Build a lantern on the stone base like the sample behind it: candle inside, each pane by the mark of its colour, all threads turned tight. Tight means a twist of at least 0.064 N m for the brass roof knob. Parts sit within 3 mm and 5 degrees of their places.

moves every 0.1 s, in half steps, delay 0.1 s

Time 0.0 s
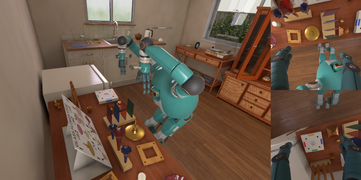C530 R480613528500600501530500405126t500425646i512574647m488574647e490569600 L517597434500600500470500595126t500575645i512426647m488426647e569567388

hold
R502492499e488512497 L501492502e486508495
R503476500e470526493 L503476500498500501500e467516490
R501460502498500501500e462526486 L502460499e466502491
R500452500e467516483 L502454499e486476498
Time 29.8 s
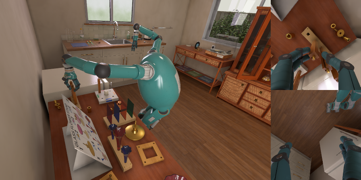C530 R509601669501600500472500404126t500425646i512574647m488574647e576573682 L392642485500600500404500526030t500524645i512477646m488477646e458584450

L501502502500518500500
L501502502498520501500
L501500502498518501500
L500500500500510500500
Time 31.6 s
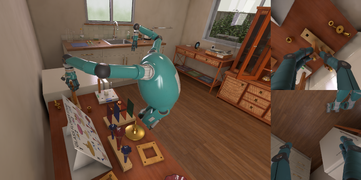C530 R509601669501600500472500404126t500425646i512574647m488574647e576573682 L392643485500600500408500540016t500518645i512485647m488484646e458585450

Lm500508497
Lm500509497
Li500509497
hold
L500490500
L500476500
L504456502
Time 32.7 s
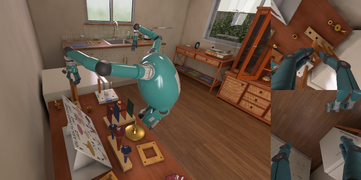C530 R509601669501600500472500404126t500425646i512574647m488574647e576573682 L397629488500600500408500540014t500516645i512486646m488484646e459580449

L609486551499494498500e536478468
L615498556t500490496i500504499m500511496
L616502557500496497500
L612508555500494497500
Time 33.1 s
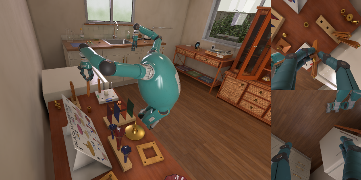C530 R509601669501600500472500404126t500425646i512574647m488574647e576573682 L420626499500600499407500537010t500514644i512491645m488484646e467576443

L603522550
L577534539500496497500
L543542523
L517536510
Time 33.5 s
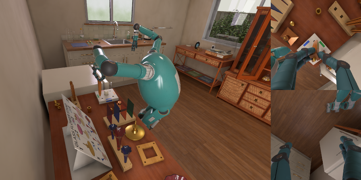C530 R509601669501600500472500404126t500425646i512574647m488574647e576573682 L440632509501600499406501533010t500514644i512491645m488484646e469576441

L505520504t500494498i500499500m500509497
L501504502502500499500
L500500500
Li500501500
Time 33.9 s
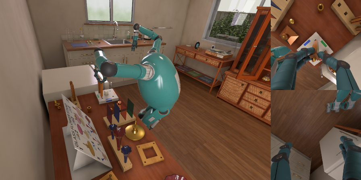C530 R509601669501600500472500404126t500425646i512574647m488574647e576573682 L441634510501600499406502533011t500515644i512490645m488484646e468577441

L499500498500496500500
L499500498502490499500
L500500497502486499500t500492497i500502499m500510496
L500502497500484497500
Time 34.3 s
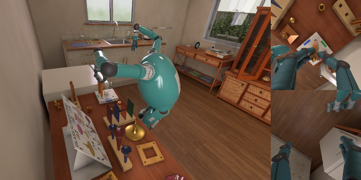C530 R509601669501600500472500404126t500425646i512574647m488574647e576573682 L441634509502600500404502529010t500515644i512490645m488484646e469577440

L502502499500484497500m500511496
L500502500502484499500
L499500498502484499500
L500500497502484499500
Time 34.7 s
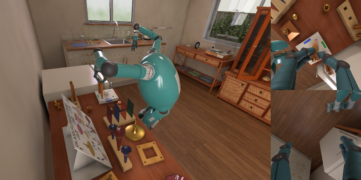C530 R509601669501600500472500404126t500425646i512574647m488574647e576573682 L441635509504600501401503516010t500514644i512490645m488484646e469577440

L500500497500484497500
L500502497500484497500
L500502497500488500500
L502500499500494500500
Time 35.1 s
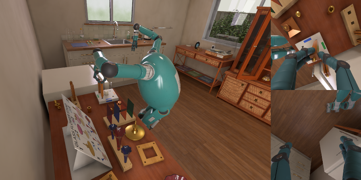C530 R509601669501600500472500404126t500425646i512574647m488574647e576573682 L441635508504600502400504505010t500514644i512490645m488484646e470577439

hold
L498500501
hold
hold
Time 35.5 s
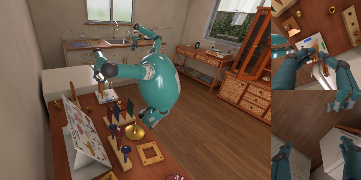C530 R509601669501600500472500404126t500425646i512574647m488574647e576573682 L441635508505600502400505504010t500514644i512490645m488484646e470577439

L498502501
L497508500
L497516500
L500524500i500501500m500512496
L500526500
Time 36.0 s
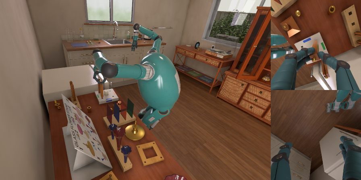C530 R509601669501600500472500404126t500425646i512574647m488574647e576573682 L440637508505600502400505504010t500514644i512490645m488484646e469578439

L500522500
L500516500
L500510500
Lt500491497m500512495
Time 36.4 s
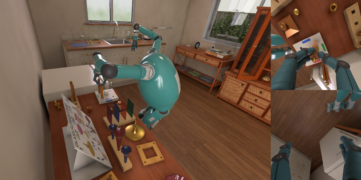C530 R509601669501600500472500404126t500425646i512574647m488574647e576573682 L441642508505600502400505504010t500515644i512490645m488484646e469579439

hold
Lt500490496i500502499m500514494
Lm500514495
Lt500495498i500501500m500507498
Lt500501500i500499500m500500501
Lt500502500i500498500m500499500
Lt500503500i500497500m500497500
Lt500504500i500496500m500496499
Lt500508500i500489500m500492499
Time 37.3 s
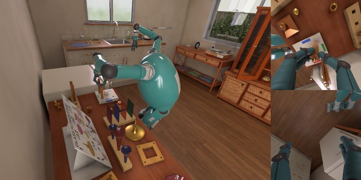C530 R509601669501600500472500404126t500425646i512574647m488574647e576573682 L441642508505600502400505504014t500517645i512489645m488482647e469579439

Li500490501m500494500
Li500491501m500497500
Lt500502501
Lt500501501
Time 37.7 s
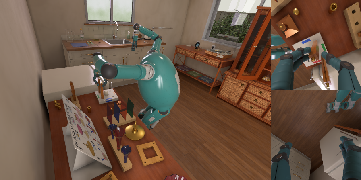C530 R509601669501600500472500404126t500425646i512574647m488574647e576573682 L441642508505600502400505504029t500524645i512479646m488476646e469579439

L500492500
L500476500
L500460500e506482501
L497448500
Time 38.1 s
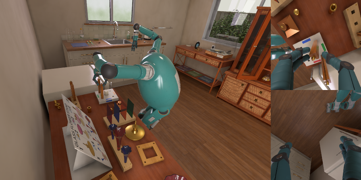C530 R509601669501600500472500404126t500425646i512574647m488574647e576573682 L441640508505600502400505504031t500525646i512477646m488476646e469579439

L481450502500502500500
L452464503500506500500
L421478505500508503500
L398490505500510503500
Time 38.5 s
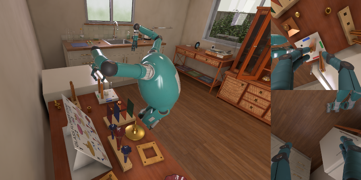C530 R509601669501600500472500404126t500425646i512574647m488574647e576573682 L436630509504600502400504506031t500525646i512477646m488476646e468576441

L386496499500512503500
L382498489498512504500
L385500477498512504500e467506545
L388502465498512504500e469504546
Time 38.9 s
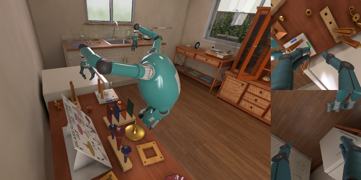C530 R509601669501600500472500404126t500425646i512574647m488574647e576573682 L412628508503600501401503514031t500525646i512477646m488476646e459578451

L397502457499512506500
L411506459501512504500
L433514468500508503500
L460522480498504504500
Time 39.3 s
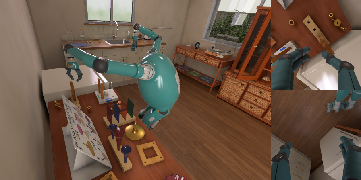C530 R509601669501600500472500404126t500425646i512574647m488574647e576573682 L390629500502600501403501523031t500525646i512477646m488476646e453580460

L481522492
L495512496498502501500
hold
hold
